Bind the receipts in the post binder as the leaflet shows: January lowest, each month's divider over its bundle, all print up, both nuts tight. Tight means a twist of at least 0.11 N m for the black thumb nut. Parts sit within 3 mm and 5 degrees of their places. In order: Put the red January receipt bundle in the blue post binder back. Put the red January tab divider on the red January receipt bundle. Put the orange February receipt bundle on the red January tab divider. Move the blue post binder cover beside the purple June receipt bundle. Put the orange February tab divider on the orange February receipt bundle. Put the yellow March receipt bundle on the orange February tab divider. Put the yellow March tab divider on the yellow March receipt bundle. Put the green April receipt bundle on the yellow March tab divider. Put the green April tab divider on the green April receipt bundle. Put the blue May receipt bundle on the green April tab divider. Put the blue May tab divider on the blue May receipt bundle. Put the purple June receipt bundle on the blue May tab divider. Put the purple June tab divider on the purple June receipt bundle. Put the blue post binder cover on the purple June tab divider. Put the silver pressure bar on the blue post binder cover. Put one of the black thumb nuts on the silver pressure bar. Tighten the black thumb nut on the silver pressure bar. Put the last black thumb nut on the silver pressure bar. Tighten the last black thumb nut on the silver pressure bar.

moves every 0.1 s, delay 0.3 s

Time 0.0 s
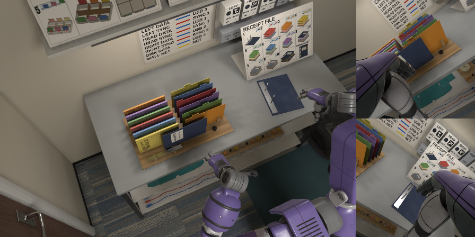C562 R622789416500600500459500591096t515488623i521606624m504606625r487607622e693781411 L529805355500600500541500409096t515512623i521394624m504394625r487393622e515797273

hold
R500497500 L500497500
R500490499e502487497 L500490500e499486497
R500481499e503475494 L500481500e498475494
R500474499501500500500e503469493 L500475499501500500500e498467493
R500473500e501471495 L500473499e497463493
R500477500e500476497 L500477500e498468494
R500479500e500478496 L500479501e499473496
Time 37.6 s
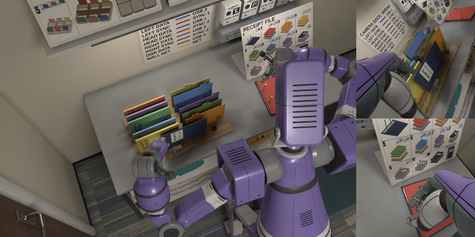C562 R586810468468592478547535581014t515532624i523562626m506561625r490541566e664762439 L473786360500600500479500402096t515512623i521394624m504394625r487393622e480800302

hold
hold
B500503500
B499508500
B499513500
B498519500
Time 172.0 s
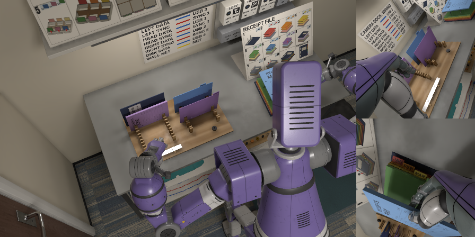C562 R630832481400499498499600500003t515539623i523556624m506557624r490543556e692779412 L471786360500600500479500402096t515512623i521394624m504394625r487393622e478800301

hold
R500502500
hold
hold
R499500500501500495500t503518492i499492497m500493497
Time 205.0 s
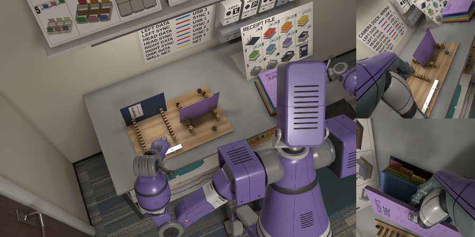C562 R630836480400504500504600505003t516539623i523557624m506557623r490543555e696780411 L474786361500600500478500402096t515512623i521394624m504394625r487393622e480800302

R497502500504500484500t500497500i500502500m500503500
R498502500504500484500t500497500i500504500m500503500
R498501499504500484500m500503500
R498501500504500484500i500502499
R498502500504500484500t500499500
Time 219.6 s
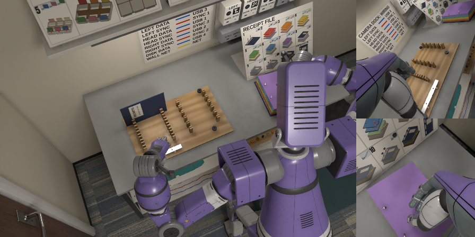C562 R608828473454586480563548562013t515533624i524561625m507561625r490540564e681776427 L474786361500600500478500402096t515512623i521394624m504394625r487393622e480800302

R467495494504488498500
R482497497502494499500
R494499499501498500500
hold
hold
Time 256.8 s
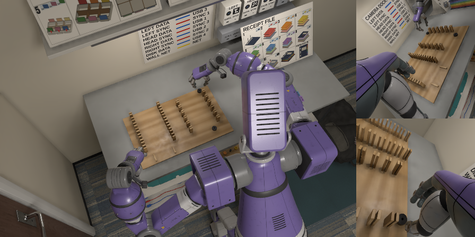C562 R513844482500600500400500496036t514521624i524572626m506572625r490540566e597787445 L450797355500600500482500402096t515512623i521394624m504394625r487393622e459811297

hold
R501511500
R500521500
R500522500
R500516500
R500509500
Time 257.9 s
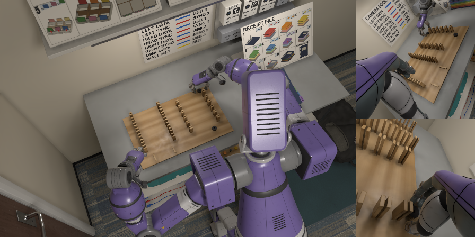C562 R513855482500600500400500496036t514521624i524572626m506572625r490540566e595794443 L450797355500600500482500402096t515512623i521394624m504394625r487393622e459811297

Rt500505500i500494500
Rt500505500i500495500m500496500
Rt500501500i500498500
Rt501510498i499496499m500496499r500500499
Rt502522493i498491497m500490496r500500497
Rt503528488i498487495m500487494
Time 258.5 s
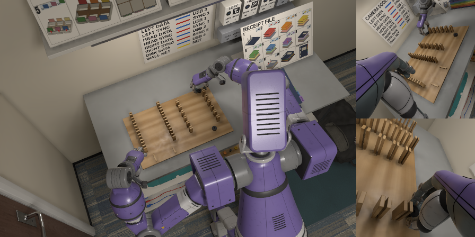C562 R513855482500600500400500496019t515529625i524564625m506563625r490540566e595794443 L450797355500600500482500402096t515512623i521394624m504394625r487393622e459811297

R500493500t502523491m500489496r500500497
R500481500t502520493i498487496r500500497
R500465500t501518494m499490497
R501454500t501516494i498490497m499492496r500500497
R509452496500492500500t501513496i499493498m499494498r500501497
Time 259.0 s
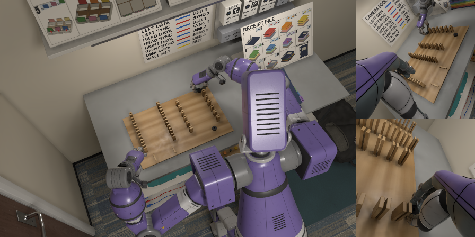C562 R513853482500600500400500496013t516534624i524564625m507561624r490540562e595793443 L450797355500600500482500402096t515512623i521394624m504394625r487393622e459811297

R523464488499478500500t501510497i500495498m500496498
R536478481499465500500t500508498i500495499m500497499r500501498
R545490476500456500500t500507498i499496499m500497499r500501498
R548498474499451500500i499495499
R548501474499450499500t500507498m500497499r500501499
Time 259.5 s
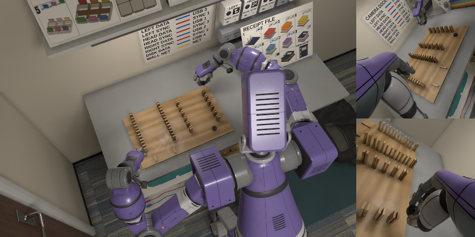C562 R519833479500600500403500475014t515533624i524564625m506561625r490541558e600783445 L450797355500600500482500402096t515512623i521394624m504394625r487393622e459811297

R548501474499451499500
R549501475499451499500t501506499m500498499
R546501481499451499500e507495500
R543501487499449499500e503483501
R539501495499449499500t501505498i499497499e499472501
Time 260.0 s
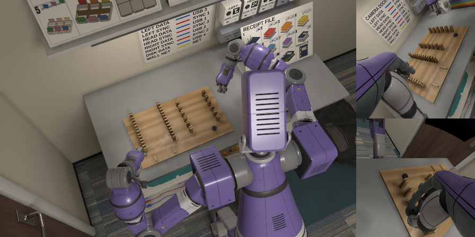C562 R545831468499600501456501410014t514532624i524564625m506560625r490542556e608784446 L450797355500600500482500402096t515512623i521394624m504394625r487393622e459811297

R535501504499451499500t501504499m501500500r500500501e494465500
R534500510499450499500t501503499i499498499r500500502e491462499
R532500513499451499500t501505499i499495499m500499500r500499503e494464497 Le500500500
R532500514500450499500t502508498i499494499m499498499r500500501e503472496
R532500513500450499500t502509497i499493498m499497498r500500499
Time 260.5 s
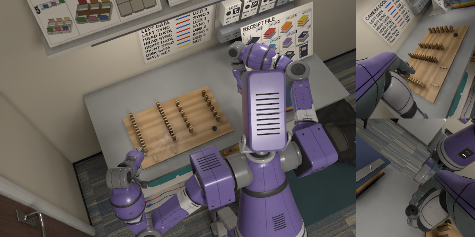C562 R566831466499600501544501410015t515532624i524564625m506560625r490543557e610773446 L450797355500600500482500402096t515512623i521394624m504394625r487393622e459811297

R532500514500450499500m500498499
R532501514500451499500t501508498r500501498
R531501514500451500500t501510498i499493498m500498500
R531501513500451500500t502514496i499491497m500495498
R527501512501452500500t502513496i499491498
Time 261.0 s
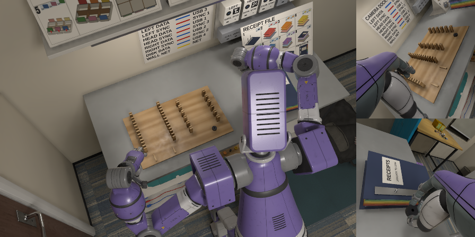C562 R583831475499600500598500479014t515532624i523563625m506560624r490542557e616760444 L450797355500600500482500402096t515512623i521394624m504394625r487393622e459811297

R521503509501453500500t502511497i499493499m500497499e546503480
R512505505500456500500t502508498i499495499m500498500e543511480
R506507502500458500500t501506499m500499500e539516480
R502507501501463500500t501504499i499496499m500499500e535517480
R500507500501468500500t501503499m500500499r500499502
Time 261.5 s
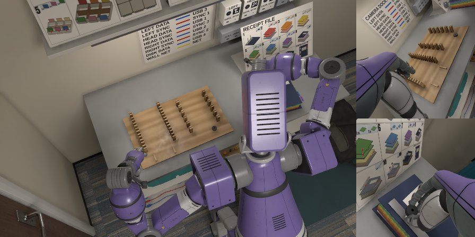C562 R596832482500600500578501563013t515533624i524564626m506559624r490543556e639758438 L450797355500600500482500402096t515512623i521394624m504394625r487393622e459812297

R500504500501478500500t501502499i500497499m500501500r500499503
R500502500500490500500i500498499r500498504
Rr500499503
Rt501505499i499496499m500498500r500499502
R500500500500501501500t501509498i499494498m500496499r500500499
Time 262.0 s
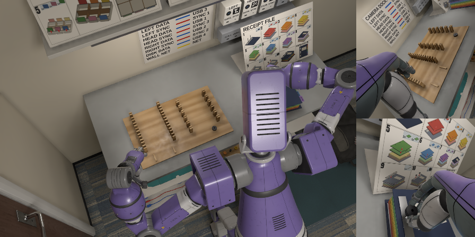C562 R597835482500600500533499594015t515531624i524564626m506560625r490542558e655765430 L450797355500600500482500402096t515512623i521394624m504394625r487393622e459811297

R502501499t501511497i499492498m500495498r500501498
R503501497t501510497i499493498m500497498r500501497
R503501497t501508498i499495499m500498499
Rt502506499m500499500r500501498
Ri499496499
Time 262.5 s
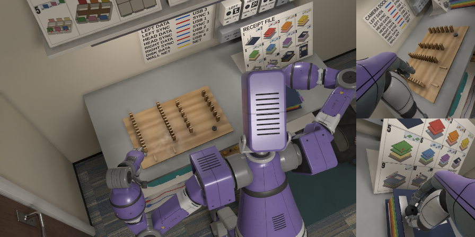C562 R597835482500600500533500595014t515532624i524563625m506559625r490542559e656765429 L450797355500600500482500402096t515512623i521394624m504394625r487393622e459811297

Rt501505499
Rt501503499i499497499m500500499r500499501
R501502500t500502499m500501500r500499503
R501504500i500498499r500499504
R501506500t500503499i500496499r500499503
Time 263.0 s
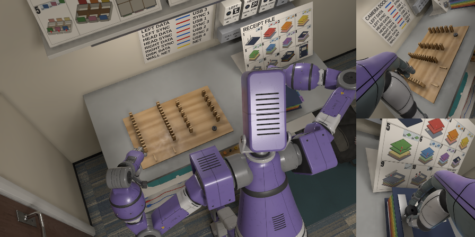C562 R598835481500600500533500595014t515532624i524564626m506559625r490543557e657765429 L450797355500600500482500402096t515512623i521394624m504394625r487393622e459811297

R500506500t501507498i499495499m500498499
R500504500t502511497i499493498m500496498r500500498
R500502500t502511497
Ri499493498r500501497
Rr500501498
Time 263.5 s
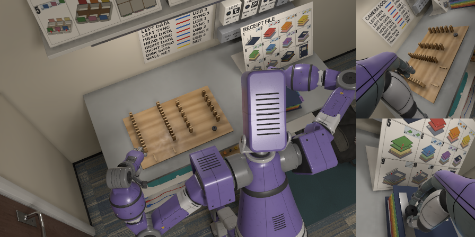C562 R598837481500600500533500594015t515531624i524563625m506560625r490541561e657766429 L450797355500600500482500402096t515512623i521394624m504394625r487393622e459811297

Rr500501498
R500501500t502516495i498490497m500494498
R500503500t503520493i498488496m499492497
R500503500500506500500
R500502500500517500500t503519494m500495498
R500501500500531500500t503517495m500499500
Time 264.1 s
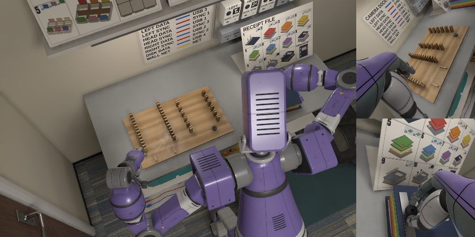C562 R598838481500600500533500594013t515532624i524563625m506559624r490543557e656766429 L450797355500600500482500402096t515512623i521394624m504394625r487393622e459811297

R499500500500544500500t504515495i498491497m500501500e465498525
R499500501499551499500t504513496i498493498m500502501r500501499
R499501501499553499500t504510497i498494498m500502501
R500501501500554499500t505509498i498495499m501502501e464507519
R500501501500555499500m501502501e466503515
